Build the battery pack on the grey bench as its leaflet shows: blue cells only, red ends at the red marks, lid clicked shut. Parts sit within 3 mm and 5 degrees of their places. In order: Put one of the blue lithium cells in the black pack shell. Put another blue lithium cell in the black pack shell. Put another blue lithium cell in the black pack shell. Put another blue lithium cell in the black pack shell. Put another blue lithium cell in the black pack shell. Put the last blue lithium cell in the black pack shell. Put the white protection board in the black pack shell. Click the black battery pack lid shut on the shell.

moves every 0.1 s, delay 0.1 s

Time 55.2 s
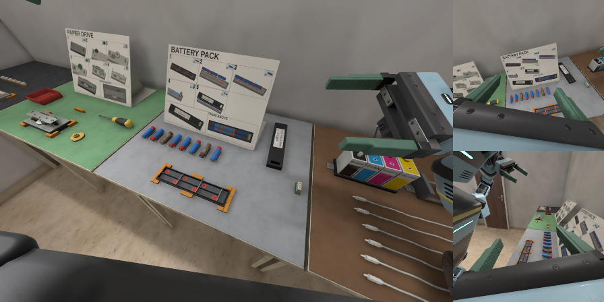C549 R541532299402507517514476596110e617590247 L450496304537550579572538442110e364500233

hold
B500501500
B500503499
B499507497
B498510496
B498513494
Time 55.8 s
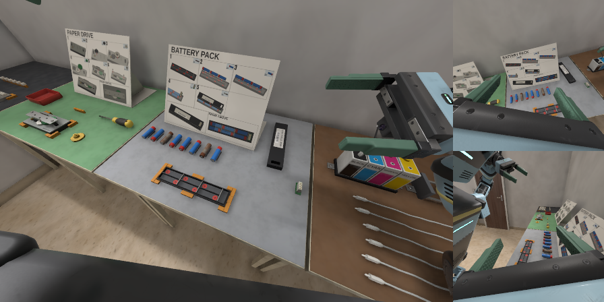C549 R541532299402507517514476596110e616590247 L450496304537550579572538442110e364499233

B498517493
B498520492
B498523491
B497525490
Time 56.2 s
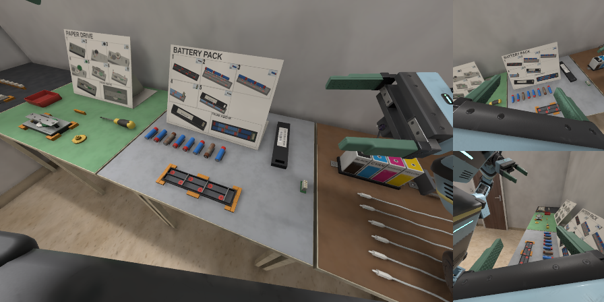C549 R541532299402507517514476596110e616590247 L450496304536550579572538442110e364499233

B496527489
B496530488
B497532487
B497534486
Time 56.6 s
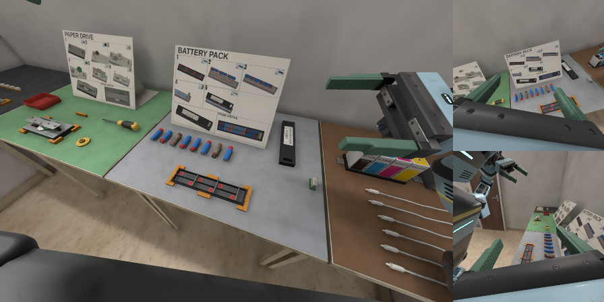C549 R541532299402507517514476596110e616590247 L450495304536550579572538442110e364499233

B496536486
B495537485
B495538485
B496539484
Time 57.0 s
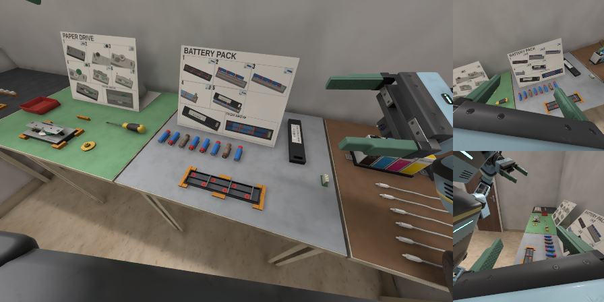C549 R541532299402507517514476596110e617590247 L450496304537550579572538442110e364499233

B496539484
B496539484
B495539484
B495539484
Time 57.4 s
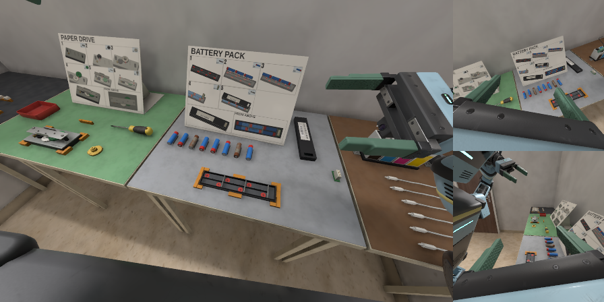C549 R541532299402507517514476596110e617590247 L450496305537550578572538442110e364499233

B496538484
B496538485
B496536486
B496535486
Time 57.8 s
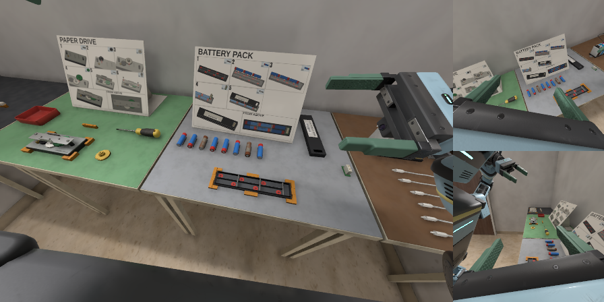C549 R541532299402507517514476596110e617590247 L450496304537550578572538442110e364499233

B496533487
B496531487
B497528488
B497526489
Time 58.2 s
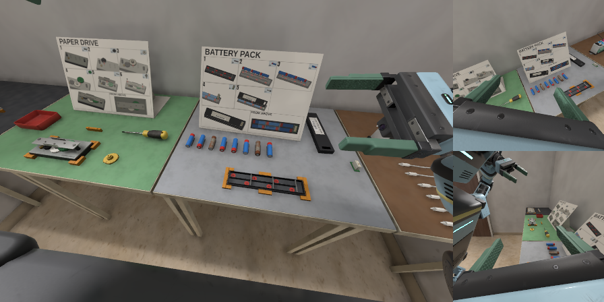C549 R541532299402507517514476596110e615590246 L450496304537550579572538442110e363499234

B497524491
B498521492
B498517493
B498514494
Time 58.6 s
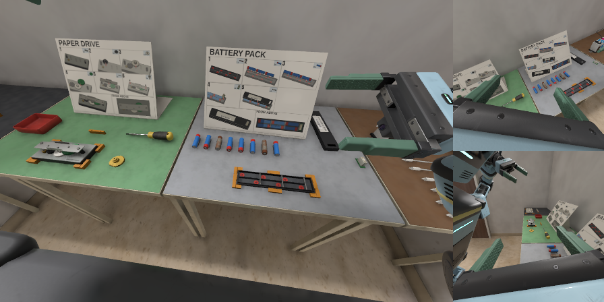C549 R541532299402508517514476596110e617590247 L450496304537550579572538442110e364500233

B498511495
B499508497
B500505498
hold
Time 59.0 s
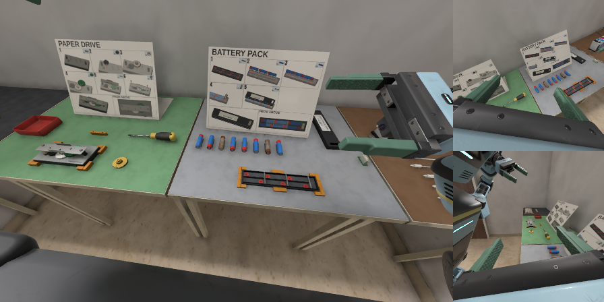C549 R541532299402508517514476596110e617590247 L450496304537550579572538442110e364500233

hold
hold
hold
hold
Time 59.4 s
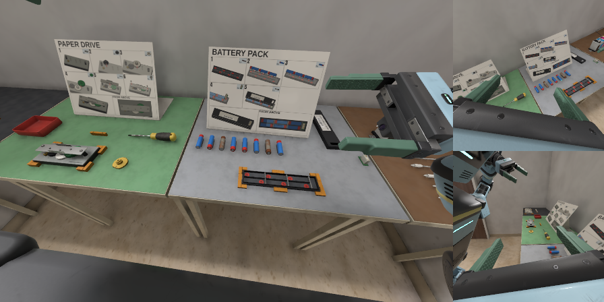C549 R541532299402507517514476596110e617590247 L450496304537550579572538442110e364500233

hold
hold
R492508507499500498476
R482516515498500496500
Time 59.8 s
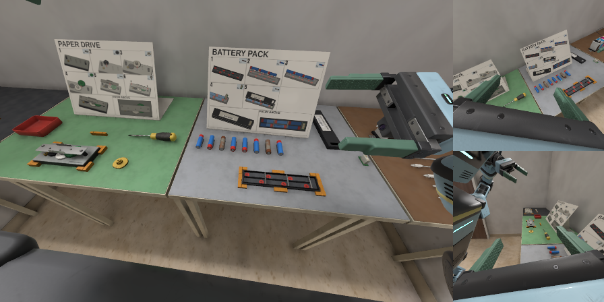C549 R541533299402508517514476596110e617590247 L450496304537550579572538442110e364500233

R472525524497500493500
R466532530495500491500
R463536532494500489500
R462537532494500488500
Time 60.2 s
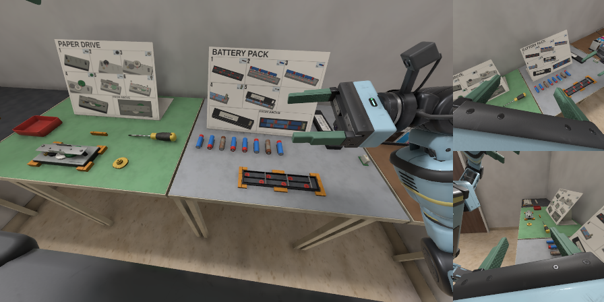C549 R528544310403520515511481597086e612589254 L450496304536550579572538442110e364499233

R462537533494500487500
R462537533494501487500
R462538533494501487500
R462538533495501487500
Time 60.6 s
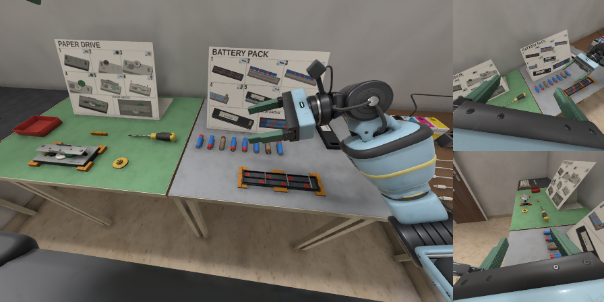C549 R512560324408538513509488599086e601586266 L450496304536550579572538442110e364499233

R463538532495502487500
R464539532495502487500
R464540532495502487500
R464540531495502487500
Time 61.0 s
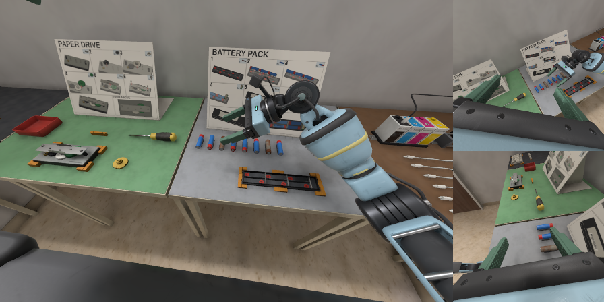C549 R496576338417556510508494599086e587581277 L450496304536550579572538442110e364499233

R467539528495502488500
R472538525496503489500
R480532518498502492500
R487524512499501495500
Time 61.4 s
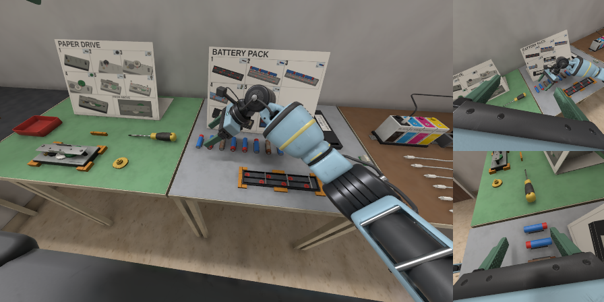C549 R482593350428569508510500599086e568574284 L450496304536550579573538442110e364499233

R494514506
hold
R501501500500501500500
R501500500
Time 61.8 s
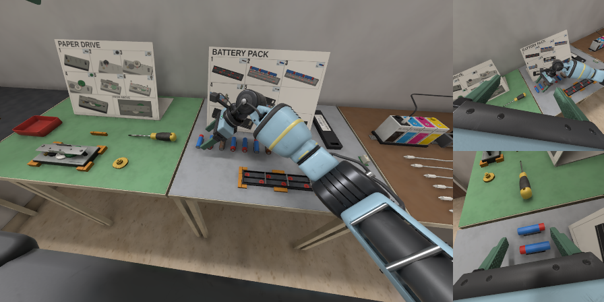C549 R480598352430571508511500599086e562573285 L450496304537550579572538442110e364499233

hold
hold
R505501502
R509503504
R508506504
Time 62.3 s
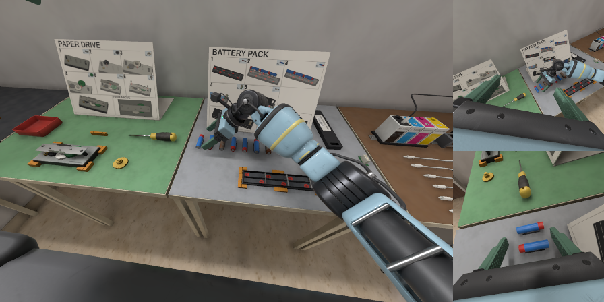C549 R481598353430571508511500599086e562573285 L450496304537550579572538442110e364500233

R505508502
hold
R500502500501501500500
hold
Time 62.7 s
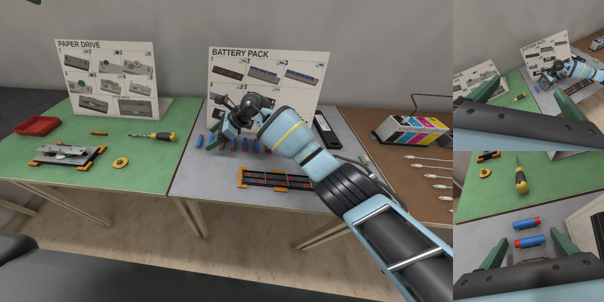C549 R483600353430571508512500599086e563574285 L450496304537550578572538442110e364500233

R500501500500500500475
R500500500
hold
hold
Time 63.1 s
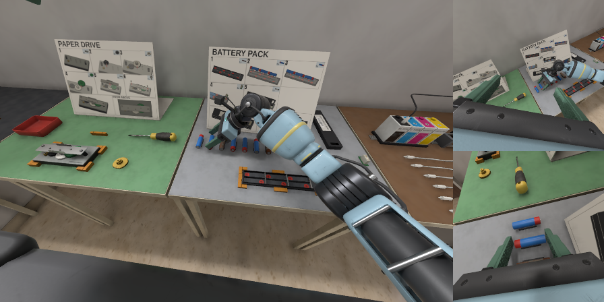C549 R483601353430571509512500599064e563574284 L450496304537550579572538442110e364500233

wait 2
R504488496500503500500
R509478492500506500500e518503498
R516477487500513499500e529508493
R520481482499520499500e536512489
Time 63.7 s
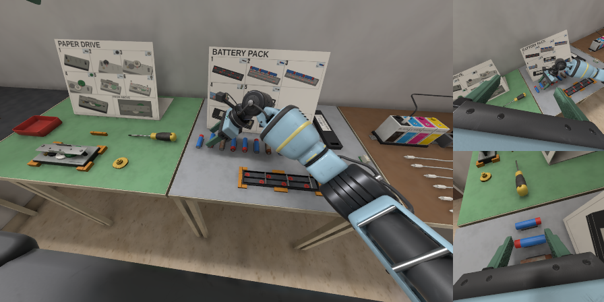C549 R485596352431571512517499599064e568575284 L450496305537550578572538442110e364500233

R523484478499525499500e537512487
R525488476498529498500
R527490475498531498500
R528493475498532499500
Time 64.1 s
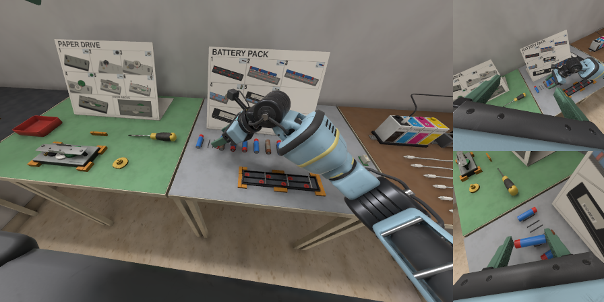C549 R493589344439573532546499589064e583580279 L450496305537550578572538442110e364500233

R528496475498532499500
R527497475498533498500
R527499475497533498500
R528501476497533498500e501497502
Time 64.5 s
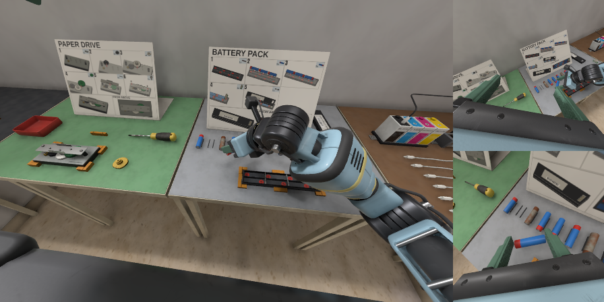C549 R507587332465574557585500553064e589583274 L450496305537550578572538442110e364500233

R527504477497532498500e506484507
R526507478497530498500e507477510
R523510481498526499500e506479508
R517513485498520499500e504485506
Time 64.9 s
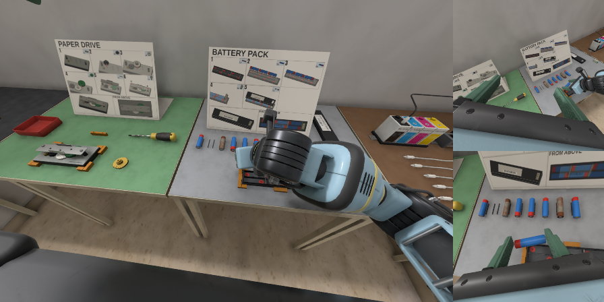C549 R519588322494576565600500508064e592578276 L450496304537550579572538442110e364500233

R510512491498512499500e502492503
R504507496499505500500e500498501
hold
hold
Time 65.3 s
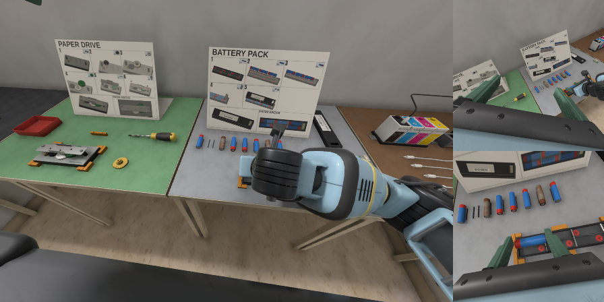C549 R524592317507577563599500488064e593575277 L450496305537550578572538442110e364500233

hold
R500500501
R499501503e500495502
R499502504e501491503
R499504503500501499500e501492503
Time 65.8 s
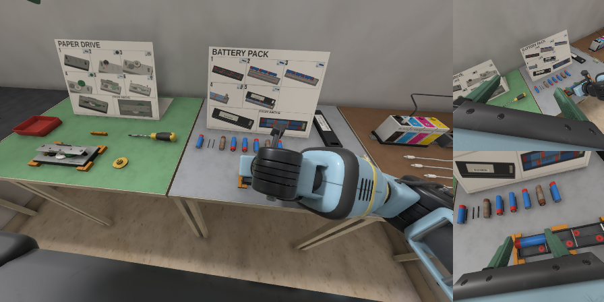C549 R523592318507577563599500488064e593574277 L450495304537550579572538442110e364499233

R500505501e501493502
R500505500e502494502
R500505500e502494502
R500504500e502493502
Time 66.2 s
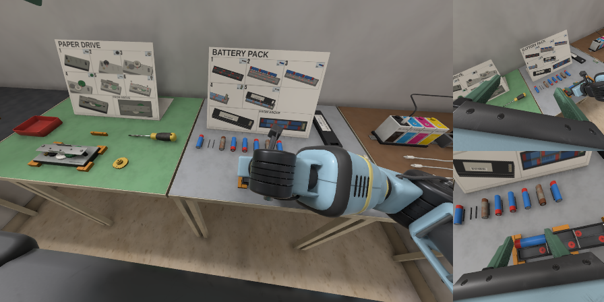C549 R523594319509577563599499487064e594571279 L450496305537550578572538442110e364500233

R500504500e502493501
R500505500499500500500e502494501
R500505500e502494501
R500505500e502494501
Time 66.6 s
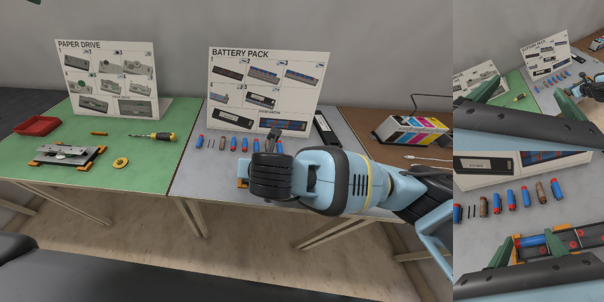C549 R523596319509577563599499487064e594568279 L450496304537550579572538442110e364500233

R500505500e502492502
R500505500e502493502
R500504500e503495501
R500504500e501494501
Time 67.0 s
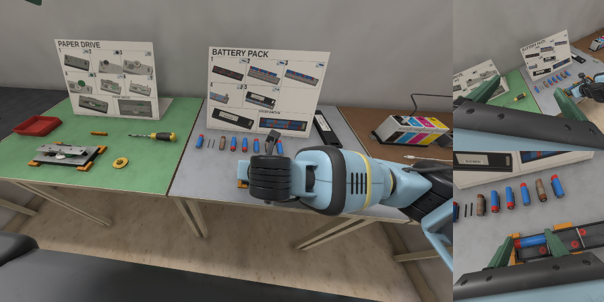C549 R523599319509577563599499487064e595565280 L450496305537550578572538442110e364500233

R500504500500500500510e501494501
R500503500500500500507
hold
hold
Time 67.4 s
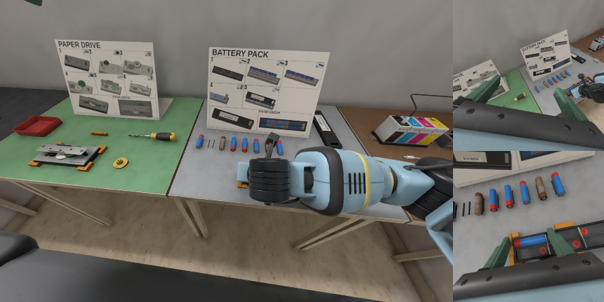C549 R523600319509577563599499487071e595563280 L450496305537550579572538442110e364500233

hold
hold
R499488504500497500500
R498478509501491500515
R497477516501482501500
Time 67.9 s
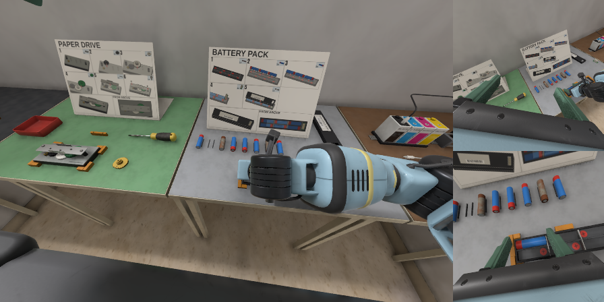C549 R523597320506577563600499491071e596562280 L450496305537550578572538442110e364500233

R496482520501473501500
R495486523501469501500
R495491523501468501500e524489487
R495495522502467501500e521490488
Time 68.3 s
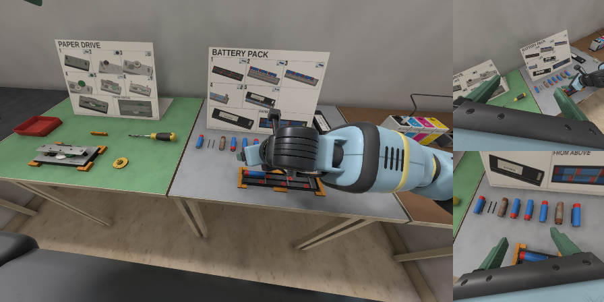C549 R521590329481577561595499530086e604556277 L450496305537550579572538442110e364500233

R495497521502467502500
R496498520501469502500
R496499519501470502500e503492499
R497502518501472502500e497495503
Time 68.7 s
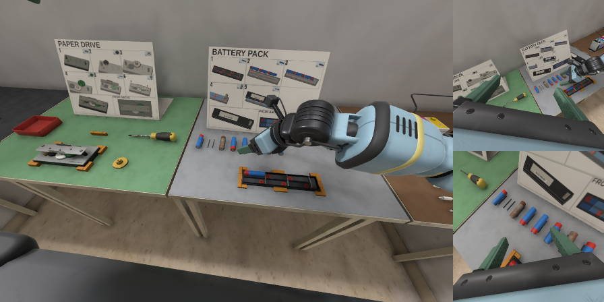C549 R519588337454576547571500570086e611553273 L450495304537550579572538442110e364499233

R497502518501473502500
R497504517501473501500
R496507516501472501500
R497511514501474501500
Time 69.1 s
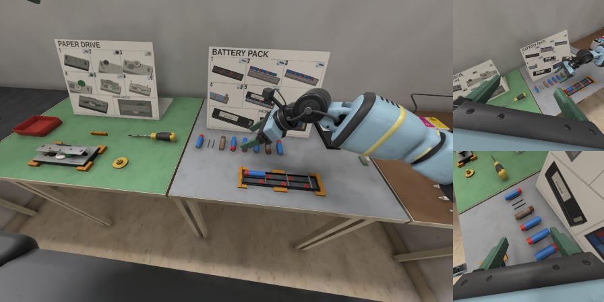C549 R518590345438575525537500593086e607553276 L450495304537550579572538442110e364499233

R497514511501480502500
R498513507501487501500
R499508502
R500502500
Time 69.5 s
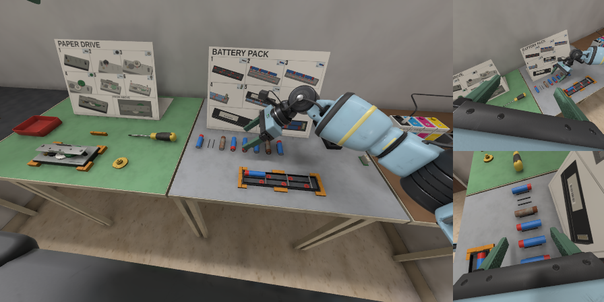C549 R516595349432573508511500599086e597558280 L450495304537550579572538442110e364499233

hold
R501500500500500500500
hold
hold
R499506502
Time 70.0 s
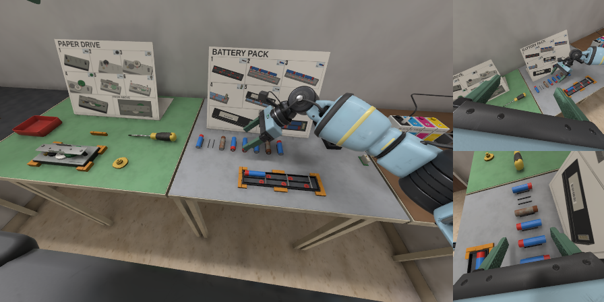C549 R517595349432573508511500599086e597559281 L450495304537550579572538442110e364499233

R498512503
R498513502
R499510500
R500506500
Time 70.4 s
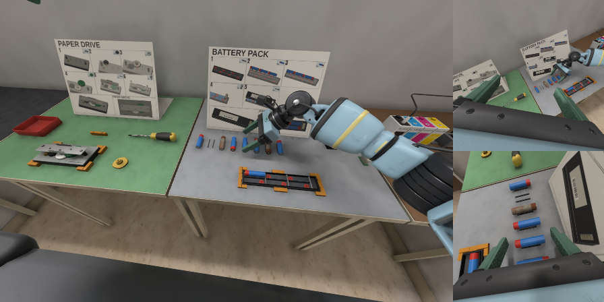C549 R516599350432573508511500599086e596561281 L450495304537550578572538442110e364499233

R500502500
hold
R499500500500500499475
R500500500
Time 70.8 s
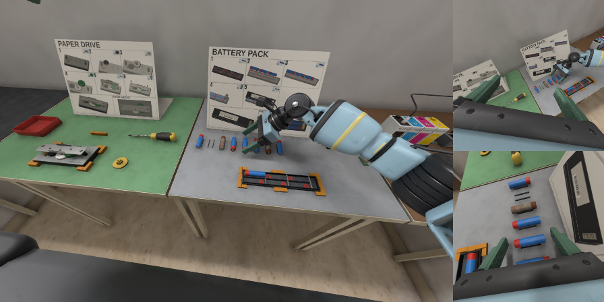C549 R516600350433573508511500599086e596561281 L450495304537550579572538442110e364499233

hold
hold
hold
hold
R504489496500503500496
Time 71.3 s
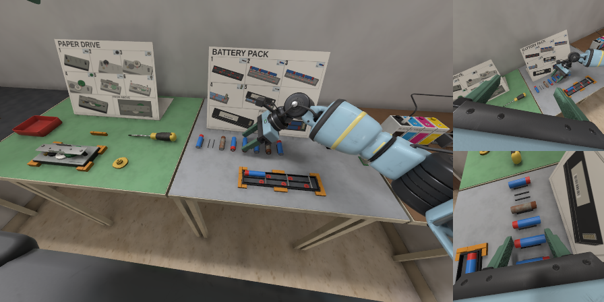C549 R516600350433574508511500599064e595561281 L450495304537550579572538442110e364499233

R510479491500508500500
R519476485500517499500
R526481478499525499500
R528486475499529499500
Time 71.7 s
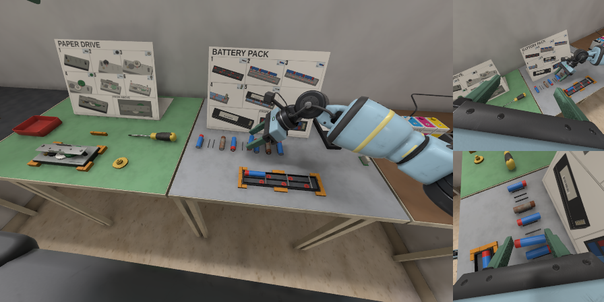C549 R522593345437575520530499595064e605557277 L450495304537550578572538442110e364500233

R527490474499530499500
R526494475498531499500e529496473
R527496475498532499500e522503476
R528499476498533499500e518501480
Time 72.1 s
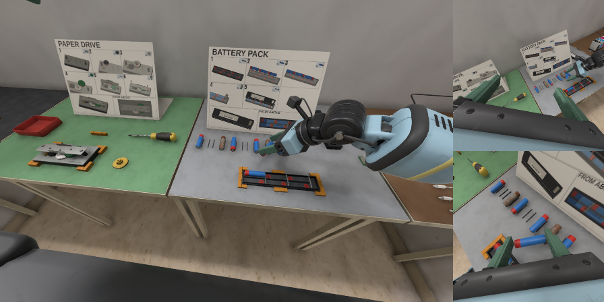C549 R534589334453576546569500572064e621552264 L450496304537550578572538442110e364500233

R529500476498533499500
R529502476498533499500
R529504476498533499500
R527507477497532499500
